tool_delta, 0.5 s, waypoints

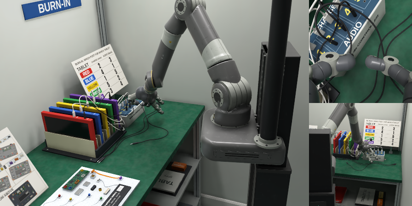R -123 739 1615, -34 73 59, 94 32 15, 14, tips 0 -20 158, 30 124 158, 0 17 160, -30 124 157. Base. Camera 854, -2 41 91, 100 6 0

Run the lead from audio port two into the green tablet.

R474557474477455545499t500500500i500501499m500500501r500500500 B500500500
